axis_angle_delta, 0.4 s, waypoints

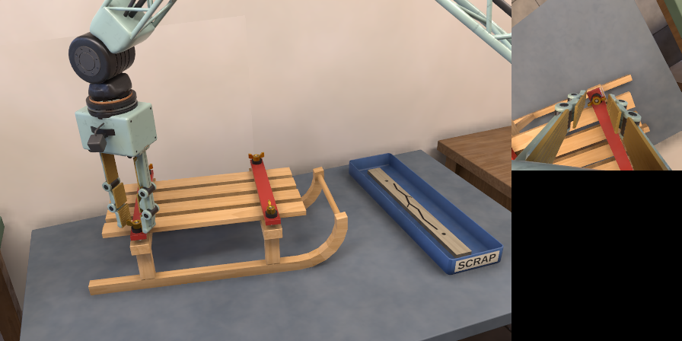R 784 451 194, 1 -1 -100, 87 49 0, 48. Base. Camera -97 773 764, 72 -52 -47, -61 -79 -5

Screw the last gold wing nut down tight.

position: 0.1 -0.1 0.0; rotation: 0.00 0.01 1.00 38.7
base: 0.0 0.0 0.0
